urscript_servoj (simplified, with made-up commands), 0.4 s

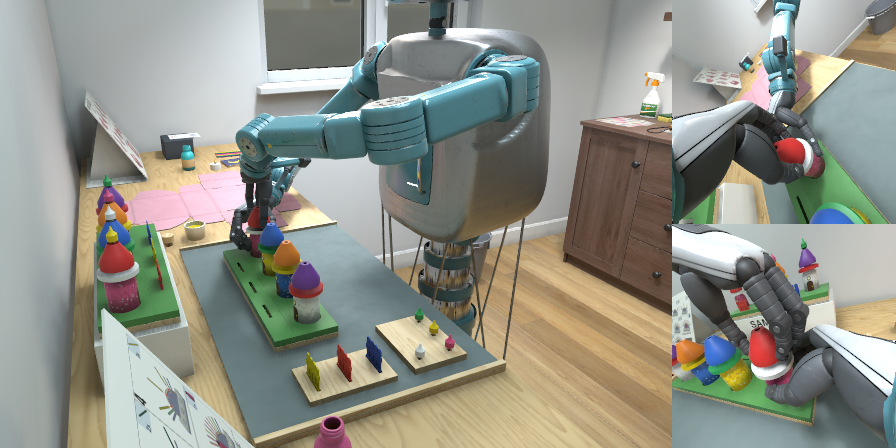R joints 40 38 -63 103 28 -21 90, 492 -14 62, 0 86 -50, 100 0 0, 37, tips 15 20 124, 21 72 125, 4 73 125. L joints 91 21 -95 85 105 -50 -38, 487 -14 116, 2 0 -100, 4 100 0, 40, tips 15 -17 124, 21 -71 125, 4 -72 125. Torso joints 294. Base. Camera 753 1012 520, -37 -85 -37, -92 40 -1
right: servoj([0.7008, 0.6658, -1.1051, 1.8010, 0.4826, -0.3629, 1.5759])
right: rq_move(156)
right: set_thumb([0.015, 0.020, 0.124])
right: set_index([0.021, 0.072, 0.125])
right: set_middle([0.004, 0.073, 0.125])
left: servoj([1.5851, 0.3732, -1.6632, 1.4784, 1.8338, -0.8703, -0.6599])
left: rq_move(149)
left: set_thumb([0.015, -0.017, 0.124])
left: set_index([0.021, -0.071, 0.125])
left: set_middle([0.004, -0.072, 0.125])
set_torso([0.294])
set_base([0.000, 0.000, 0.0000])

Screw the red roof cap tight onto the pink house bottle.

right: servoj([0.7026, 0.6638, -1.1092, 1.7953, 0.4854, -0.3580, 1.5741])
right: rq_move(195)
right: set_thumb([0.018, 0.052, 0.114])
right: set_index([0.020, 0.052, 0.119])
right: set_middle([0.004, 0.063, 0.122])
left: servoj([1.5081, 0.0754, -1.4966, 0.9164, 2.0197, -1.5164, -1.6347])
left: rq_move(188)
left: set_thumb([0.016, -0.038, 0.120])
left: set_index([0.021, -0.060, 0.122])
left: set_middle([0.005, -0.064, 0.123])
set_torso([0.295])
